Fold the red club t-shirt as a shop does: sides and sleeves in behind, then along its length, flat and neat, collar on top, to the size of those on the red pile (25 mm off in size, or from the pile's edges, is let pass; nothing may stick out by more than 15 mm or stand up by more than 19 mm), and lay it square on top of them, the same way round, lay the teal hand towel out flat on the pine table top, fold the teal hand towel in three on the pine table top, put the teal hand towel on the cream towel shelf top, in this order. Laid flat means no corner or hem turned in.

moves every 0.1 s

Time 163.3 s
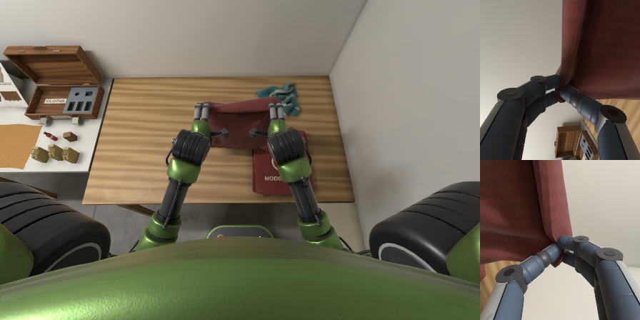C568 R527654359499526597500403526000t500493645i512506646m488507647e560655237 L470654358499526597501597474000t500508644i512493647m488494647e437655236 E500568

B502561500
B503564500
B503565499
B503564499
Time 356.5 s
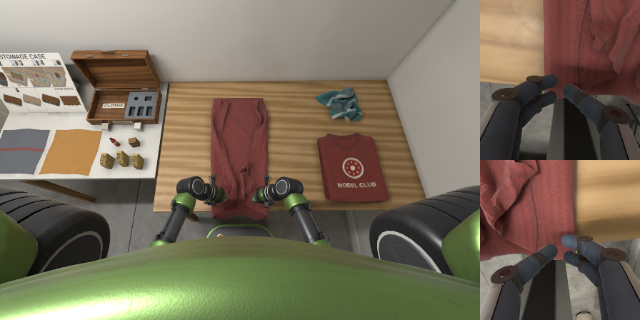C568 R526741300503600500600497501006t500488646i512511647m488511647e563652223 L474741300497600500600503501007t500512645i512488647m488489646e437652222 E500568

R500492512t500485500i500515500m500514500 L500492512502500500500t500514500i500486500m500485500
R500487522503500501500 L499487522503500499500t500511500
R501483530503500501500 L499483529503500499500
R502479536504499502500 L499479536504500498500
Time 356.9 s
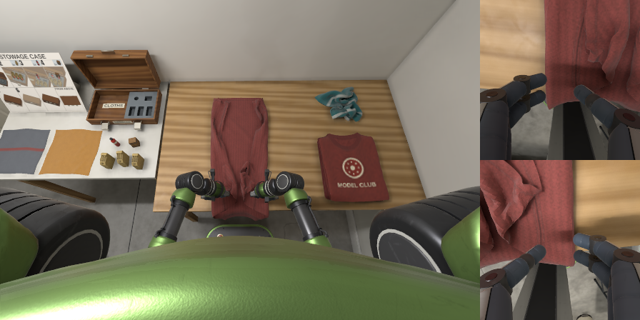C568 R526737306503600503600497501034t500473646i512525647m488525647e561653226 L473737306497600503600502501034t500526646i512475647m488475646e439653225 E500568

R502477541504500502500 L499476540504500498500
R502476543504500502500 L498475543504500498500
R502476544504500501500 L498476543504500499500
R502476544504500501500 L499477543504500500500
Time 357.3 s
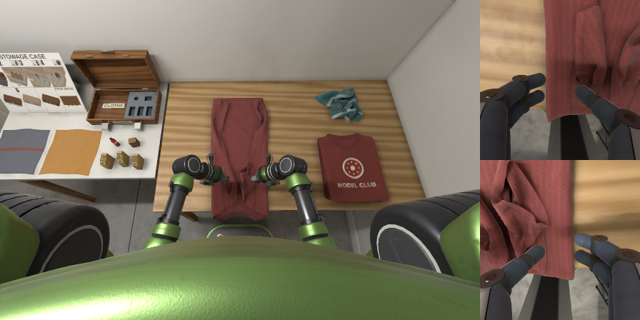C568 R526729321500600508600500501036t500473646i512526647m488525647e558655234 L473729321500600507600500501036t500527646i512474647m488474646e442655233 E500568

R502477544504500500500 L499477543504500500500
R502477544503500500500 L499477544503500500500
R502478544503500500500 L499478544503500500500
R502478545503500500500 L498478544503500500500
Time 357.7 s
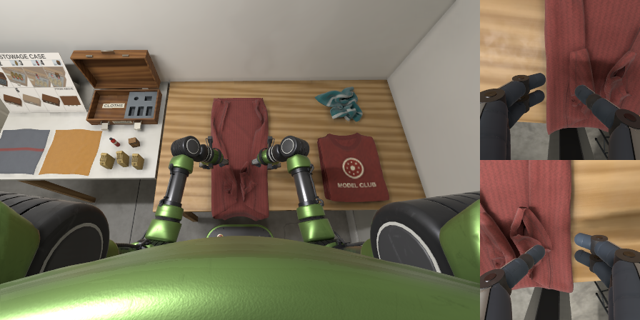C568 R527721337500599512600500501036t500473646i512526647m488525647e556656246 L472721337500599511600500501036t500527646i512474647m488474646e444656245 E500568

R501478544503500500500 L498479544503500500500
R502478544503500500500 L498479544503500500500
R502479544 L499479544
R502479545502500500500 L499479545502500500500
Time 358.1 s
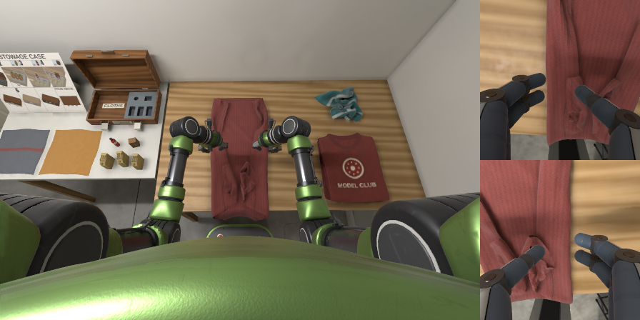C568 R528714353500599515600500501036t500473646i512526647m488525647e554656259 L472714352500599514600500501036t500527646i512474647m488474646e446656258 E500568

R501480545502500500500 L499480545502500500500
R501481543502500500500 L498482542502500500500
R502483538502500500500 L498484538502500500500
R502486530 L499487530
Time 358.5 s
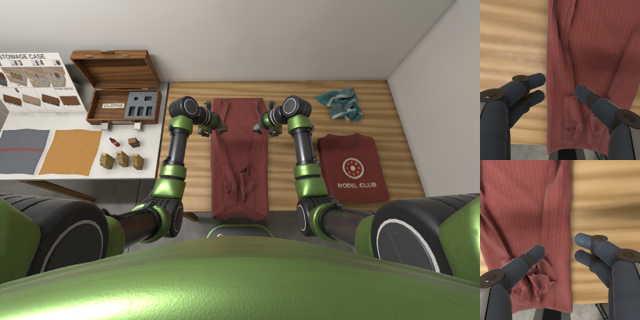C568 R528707368500599517600500501036t500473646i512526647m488525647e553653273 L471707368500599516600500501036t500527646i512474647m488474646e446654272 E500568

R501490522 L500490522
R500494512 L500494512
hold
R500498500
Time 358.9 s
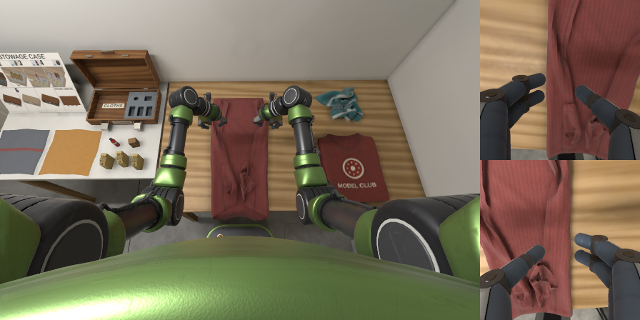C568 R528705374500599517600500501036t500473646i512526647m488525647e553652278 L471705374500599517600500501036t500527646i512474647m488474646e447652277 E500568

hold
hold
L500499499
B506500500
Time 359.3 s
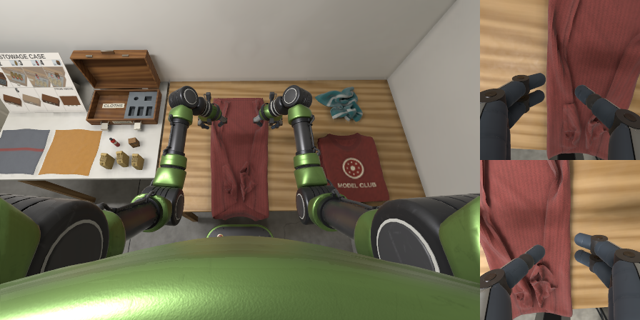C568 R528704375500598517600500501036t500473646i512526647m488525647e553652279 L471705374500599517600500501036t500527646i512474647m488474646e447652278 E500568

B516500500
B527500500
B537500499
B544500499
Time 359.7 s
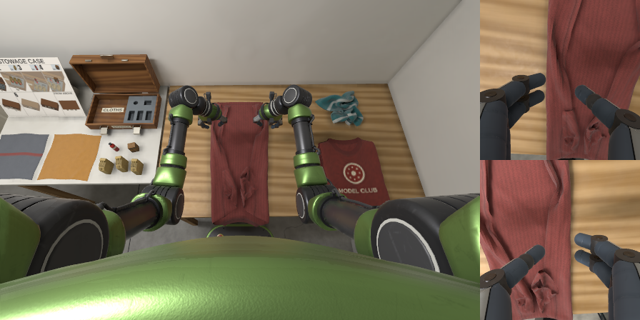C568 R528704376500598518600500501036t500473646i512526647m488525647e553652282 L471704375500598517600500501036t500527646i512474647m488474646e447652281 E500568

B549500500
B550500500
B548500499
B543500499
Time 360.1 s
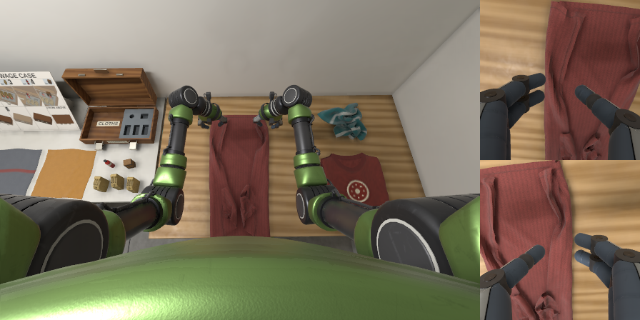C568 R528705374500599517600500501036t500473646i512526647m488525647e553652277 L471705373500599517600500501036t500527646i512474647m488474646e447652276 E500568

B535500500
B525500500
B514500500
hold
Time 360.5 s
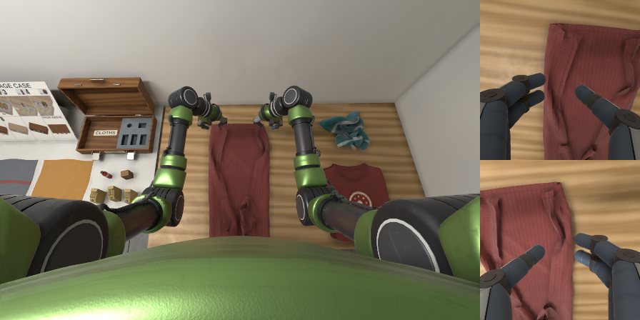C568 R528705373500599517600500501036t500473646i512526647m488525647e553652276 L471705372500599517600500501036t500527646i512474647m488474646e447652275 E500568

hold
hold
hold
hold
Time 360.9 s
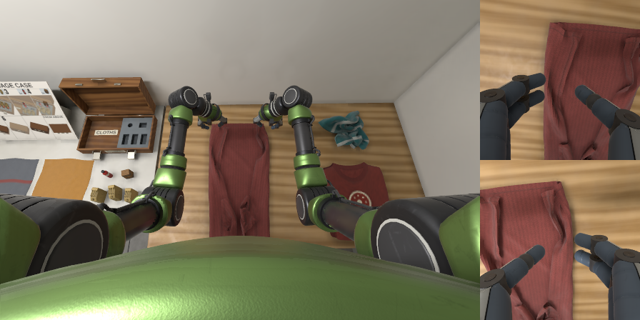C568 R528704375500598518600500501036t500473646i512526647m488525647e553652280 L471704374500598517600500501036t500527646i512474647m488474646e447652279 E500568

hold
hold
hold
hold
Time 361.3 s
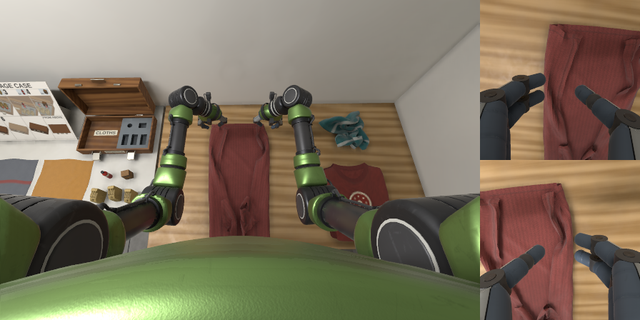C568 R528705374500599517600500501036t500473646i512526647m488525647e553652278 L471705374500599517600500501036t500527646i512474647m488474646e447652277 E500568

hold
R500502499e500502503 L500502499e500502503
R500509500e500508503 L500509500e500508503
R500517501e500517502 L500517500e500517502
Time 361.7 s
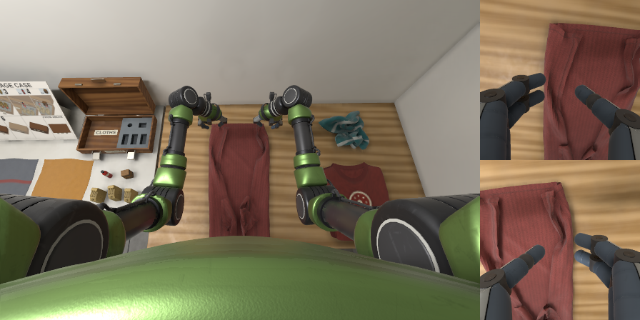C568 R528705375500598517600500501036t500473646i512526647m488525647e553652279 L471705374500599517600500501036t500527646i512474647m488474646e447652278 E500568

R500524500e500523502 L500524500e500523501
R500530499e500526501 L500530499e500526501
R500530498e500526501 L500530499e500526501
R500529498e500526501 L500529498e500526501
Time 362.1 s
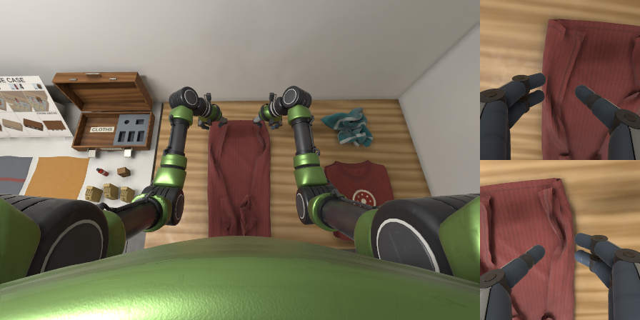C568 R528706375500599517600500501036t500473646i512526647m488525647e553652279 L471706374500599517600500501036t500527646i512474647m488474646e447652278 E500568

R500526499e500525502 L500526499e500525502
R500525499e500525502 L500525499e500525502
R500523499e500525502 L500523499e500525502
R500524499e500525501 L500524499e500525502
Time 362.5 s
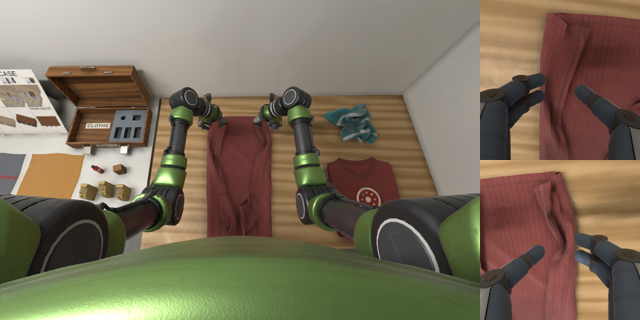C568 R528706375500599517600500501036t500473646i512526647m488525647e553652279 L471707374500599517600500501036t500527646i512474647m488474646e447652278 E500568

R500524499e500525501 L500524499e500525501
R500525499e500525502 L500525499e500525502
R500524499e500525502 L500524499e500525502
R500521499e500525502 L500522499e500525502
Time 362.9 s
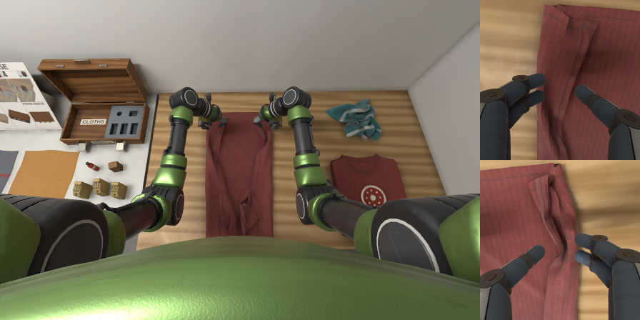C568 R528706375500599517600500501036t500473646i512526647m488525647e553652279 L471707374500599517600500501036t500527646i512474647m488474646e447652278 E500568

R500516499e500523502 L500516499e500523502
hold
hold
hold
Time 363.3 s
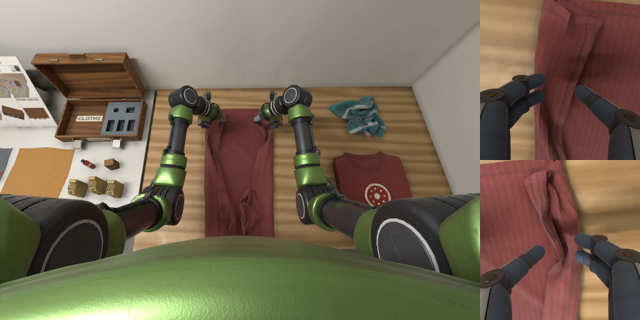C568 R528704375500599517600500501036t500473646i512526647m488525647e553652279 L471704374500599517600500501036t500527646i512474647m488474646e447652278 E500568

hold
hold
hold
R499501499499500500500t500501499i500498499m500499499 L499500499
R499501499498500500500t500505499i500496499m500496499 L498500498
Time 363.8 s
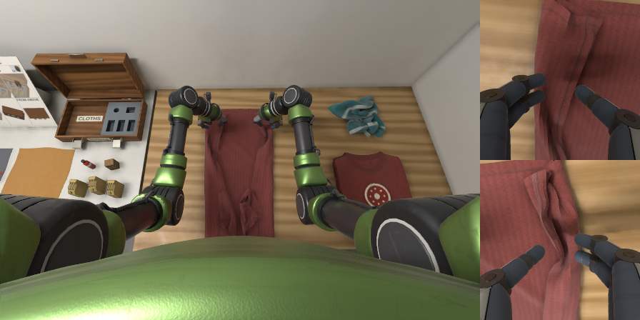C568 R528705375500599517600500501035t500473646i512525647m488525647e553652279 L471705374500599517600500501036t500527646i512474647m488474646e447652278 E500568

R498503498497500500500t500501500i500499500m500499500 L496500496499500500500
R497504498496500500500t500504499i500497499m500497499 L494501495498500500500
R497506498495500500500t500499500i500501500m500501500 L493501495
R497507498495500500500 L492501495498500500500
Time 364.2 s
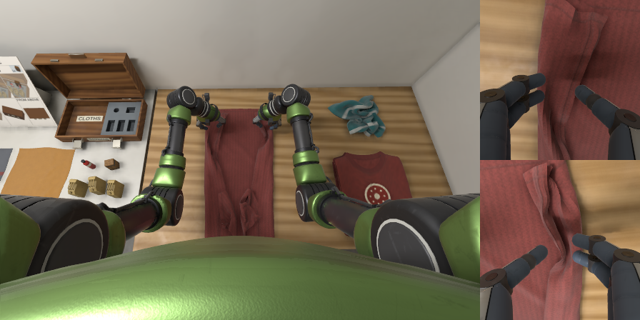C568 R527706374500599512600500501029t500476645i512523646m488522646e552651281 L469705373500599515600500501036t500527646i512474647m488474646e446652277 E500568

R497509498495500500500t500499501i500501501 L492501495498500500500
R497510497495500500500 L492501494498500500500
R497510498495500500500 L492502494498500500500
R497510498496500500500 L492501494498500500500
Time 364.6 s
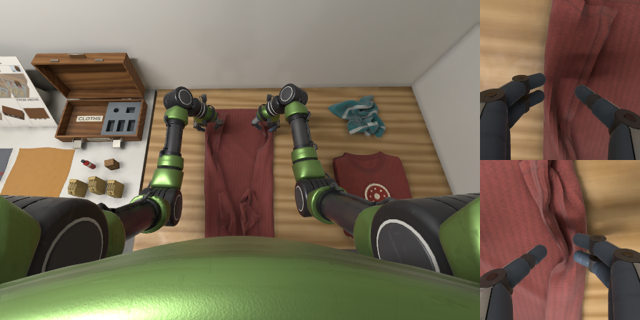C568 R526710374500600506600500501032t500475646i512524647m488524646e552650284 L466706371500599513600500501036t500527646i512474647m488474646e446652277 E500568

R498512499496500499500 L492501494498500500500
R498513498497500499500 L492501494498500500500
R499513499498500499500 L493501494498500500500
R499512499498500498500 L493501495498500500500
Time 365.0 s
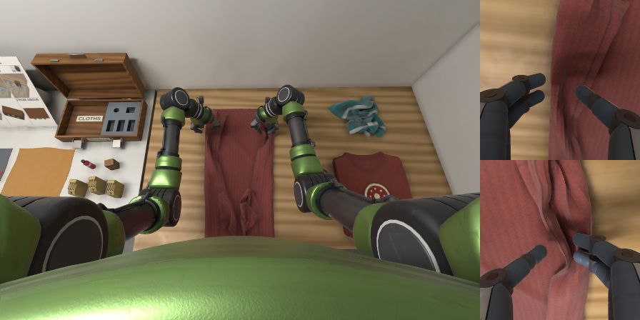C568 R526714373501600502600499501031t500475646i512524647m488524646e551649287 L463706369500599511600500501036t500527646i512474647m488474646e445652276 E500568

R499510499 L494501496
R499507499 L496501497
R500504499 L498500497499500500500
hold
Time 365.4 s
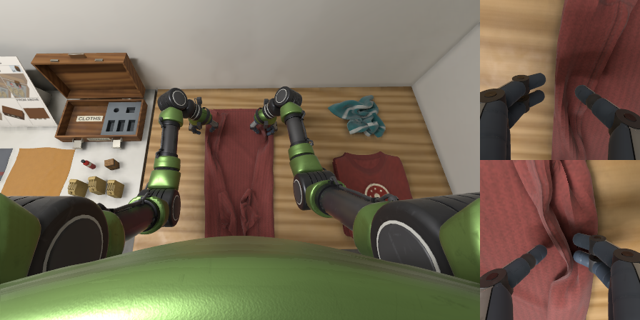C568 R525717373502600500600498501031t500475646i512524647m488524646e551648288 L462707368500600509600500501036t500527646i512474647m488474646e445652276 E500568

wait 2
Rm500500501
Ri500500499
Rt500505500i500494500m500496501
Rm500495500
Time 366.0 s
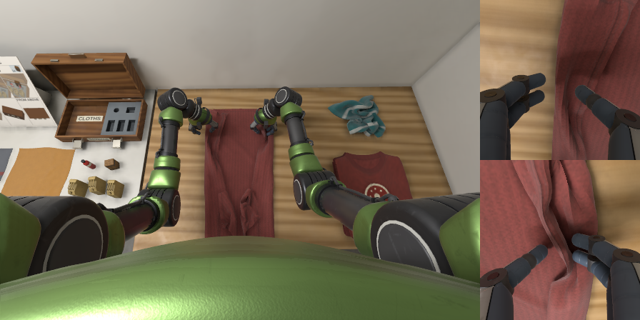C568 R525717373502600500600498501027t500478646i512521647m488521647e551648288 L462707368500600509600500501036t500527646i512474647m488474646e445652276 E500568

Rt500505500i500495500m500494500
Rt500505500i500494500m500494500
Rt500505500i500494500m500494500
Rt500505500i500495500m500494500
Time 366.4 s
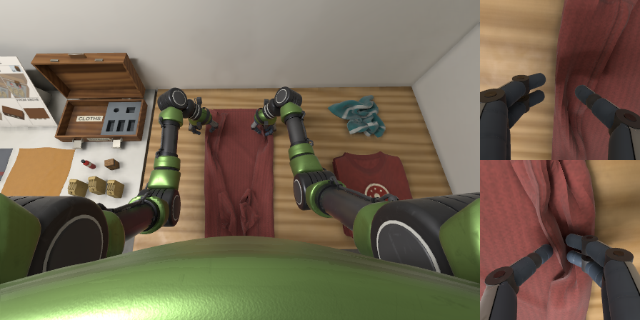C568 R525718373502600500600498501014t500484646i512515647m488515647e551648288 L462707368500600509600500501036t500527646i512474647m488474646e445652276 E500568

Rt500505500i500494500m500494500
Rt500505500i500494500m500494500
Rt500505500i500494500m500494500
Rt500506500i500494500m500494500
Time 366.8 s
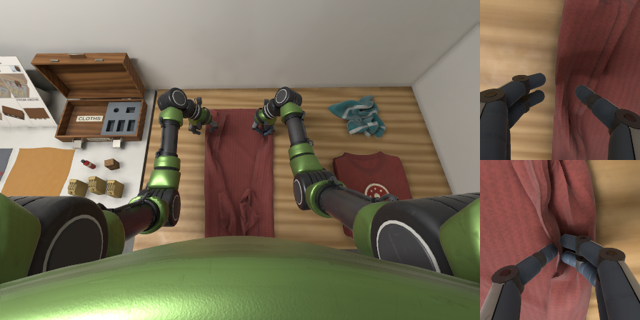C568 R525718373502600500600498501001t500490646i512508647m488508647e551648288 L462707368500600509600500501036t500527646i512474647m488474646e445652276 E500568

Rt500506500i500494500m500494500
Rt500506499i500494499m500493499
Rt500507499i500493499
Rt500509496i500493497m500492497
Rt500520490i500484492m500483492
Rt500530481i500476486m500475486
Rt500531479i500474485m500474484
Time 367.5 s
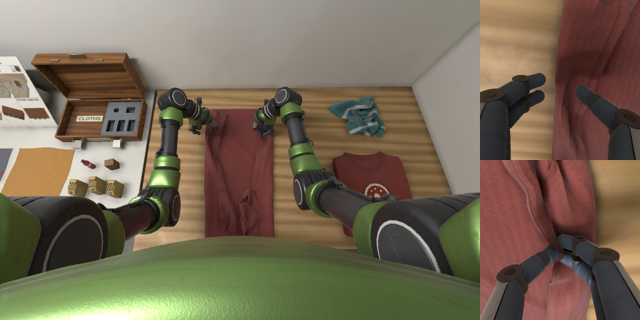C568 R525718373502600500600498501000t500493646i512506648m488504647e551648288 L462707368500600509600500501036t500527646i512474647m488474646e445652276 E500568

Rt500531480m500474485
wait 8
R499498499500500499500
R498496499
R496494500500500498500
R495493500500500497500
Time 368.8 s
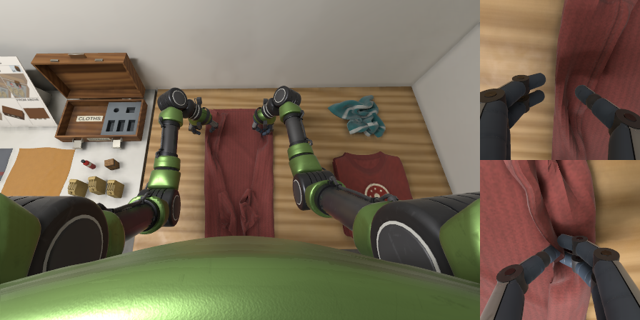C568 R525716373504600500600496501000t500493646i512506648m488504647e551648288 L462707368500600509600500501036t500527646i512474647m488474646e445652276 E500568

R493492500500500496500
R491492500500500495500
R490494500500500494500
R489496501500500493500
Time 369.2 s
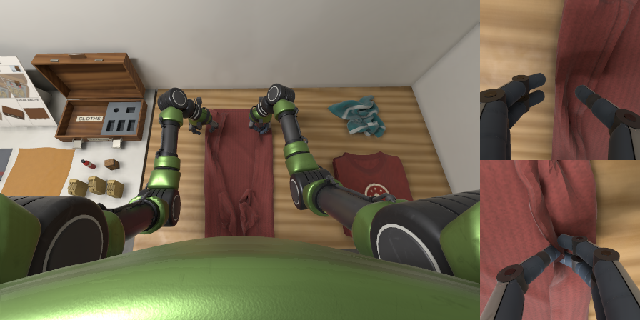C568 R522714374510599500599490501000t500493646i512506648m488504647e549648289 L462707368500600509600500501036t500527646i512474647m488474646e445652276 E500568

R488498501500500492500
R487499501500500491500
R485501500500500489500
R484502500501500488500
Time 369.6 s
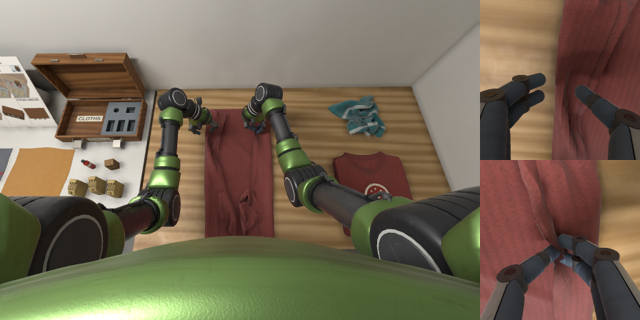C568 R517714374522598500598478501000t500493646i512506648m488504647e545646291 L462707368500600509600500501036t500527646i512474647m488474646e445652276 E500568

R483503500501500488500
R484503500501500489500
R486503499500500491500
R490502499500500493500
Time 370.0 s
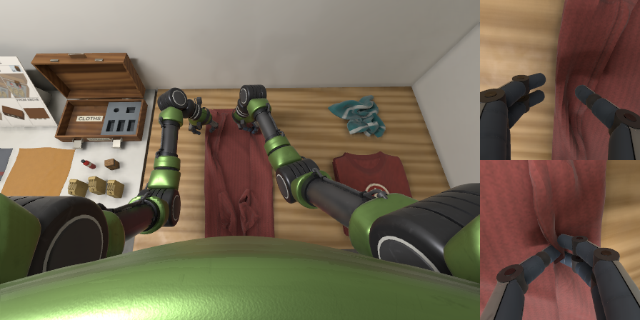C568 R512716374535594500594465501000t500493646i512506648m488504647e540644294 L462707368500600509600500501036t500527646i512474647m488474646e445652276 E500568

R494501499500500495500
hold
hold
hold
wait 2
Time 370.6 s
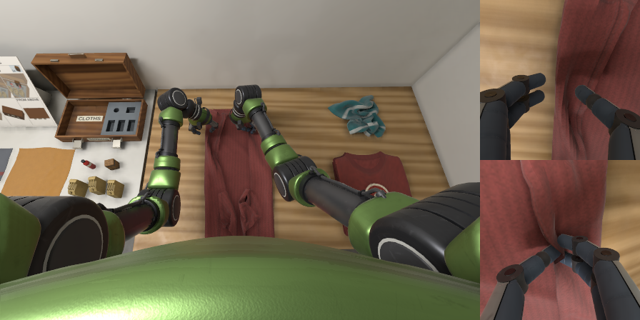C568 R511716375538593501593462501000t500493646i512506648m488504647e538643295 L462707368500600509600500501036t500527646i512474647m488474646e445652276 E500568

hold
R499500499
R498500499
R496500499
R494499499
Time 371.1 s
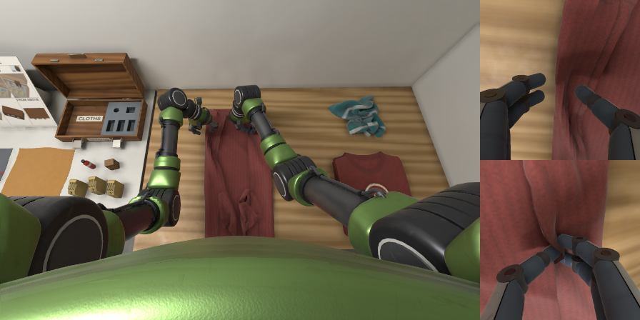C568 R510716374538593501593462501000t500493646i512506648m488504647e537643295 L462707368500600509600500501036t500527646i512474647m488474646e445652276 E500568

R494499499
R495499499
hold
hold
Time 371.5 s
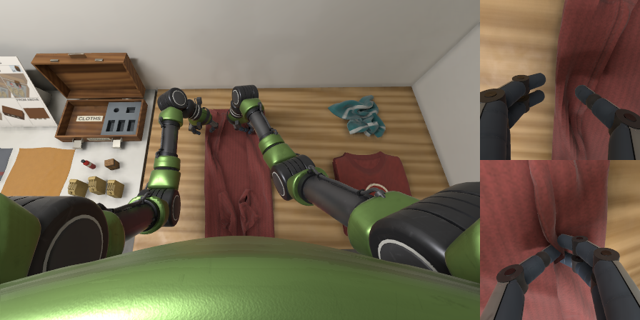C568 R508716374538593501593462501000t500493646i512506648m488504647e536642295 L462707368500600509600500501036t500527646i512474647m488474646e445652276 E500568

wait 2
R500499499500500501500t500529481i500475486m500476486
R499499499t500519488i500485491m500486491
R498499499500500502500t500498496i500505497m500506497
R498498499500500503500t500482499i500518499m500520499
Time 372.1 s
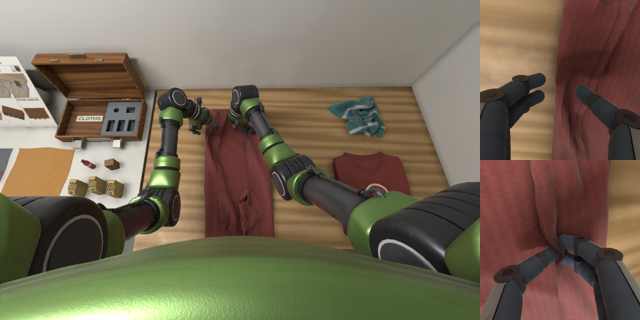C568 R508716374536593500593464501000t500492644i512507645m488507645e536642295 L462707368500600509600500501036t500527646i512474647m488474646e445652276 E500568

R498497499500500504500t500479501i500521500m500522500
R498497499500500505500t500482502m500518501
R499496499500500505500t500493501i500508501m500508501
R500493499500500505500i500502500
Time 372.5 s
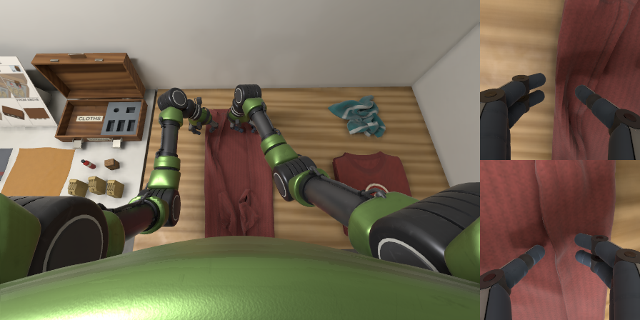C568 R507715374531595500595469501037t500473645i512526647m488526646e538643295 L462707368500600509600500501036t500527646i512474647m488474646e445652276 E500568

R501489499500500505500
R502484500501501505500m500499500
R502481501501502506500
R502481501501502506500
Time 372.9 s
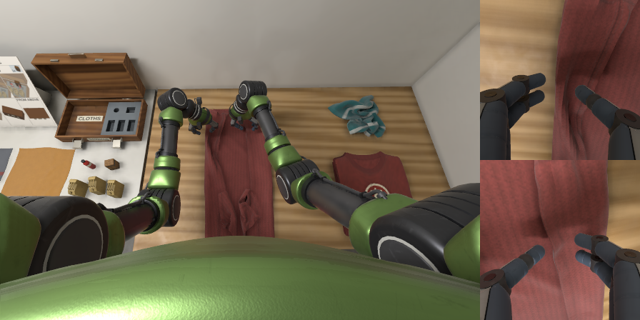C568 R507710375525597501597475499036t500473646i512526646m488526647e540644293 L462707368500600509600500501036t500527646i512474647m488474646e445652276 E500568

R503484501500503506500
R505489502500503506500
R510492505501505506500
R515494507502507507500
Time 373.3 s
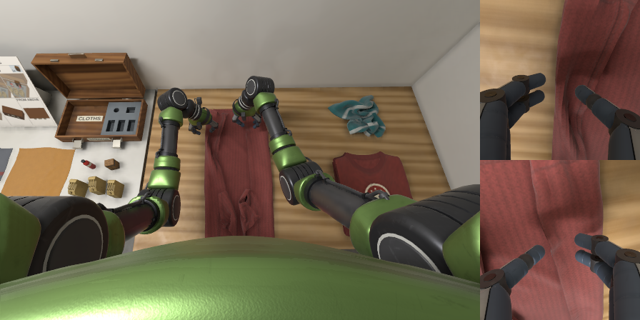C568 R509706376517598500598483495036t500473646i512526646m488526647e542645292 L462707368500600509600500501036t500527646i512474647m488474646e445652276 E500568

R520494509503509507500 L502500499500500501500
R525495511503511508500 L504500499499500501500
R528496512503512508500 L508501498498500502500
R530496514502513508500 L511501497497500502500
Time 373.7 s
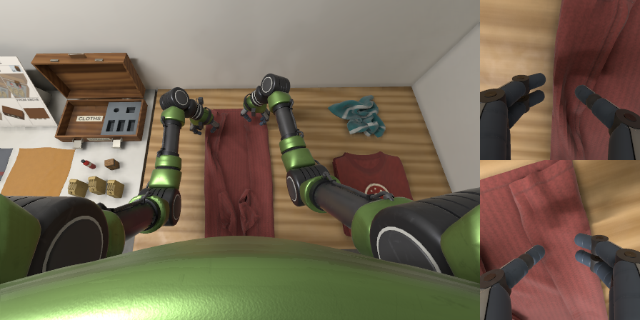C568 R517705381508600502598493481036t500473646i512526646m488526647e547646291 L463707368499600507600501501036t500527646i512474647m488474646e445652277 E500568

R530497515502514507500 L514502496497500502500
R530497515502514506500 L515503495497500502500
R527498514502514505500 L515504495497500503500
R524498513501513503500 L516504495497500503500
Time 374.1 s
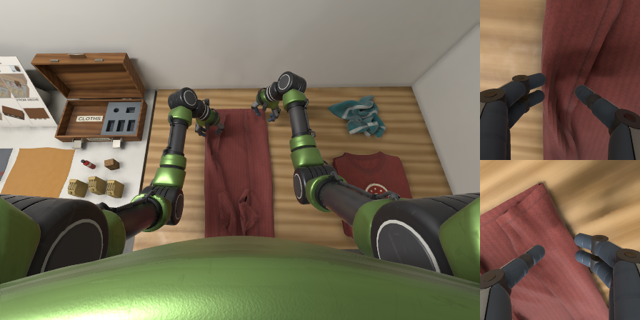C568 R527704386501600503593500465036t500473646i512526646m488526647e551646291 L468709366496600503600504501036t500527646i512474647m488474646e447652278 E500568

R520498512501512502500 L516506494
R517499511501511501500 L516509494498500502500
R515500510501511500500 L515512493498500502500
R514500509500511500500 L514513494499500502500
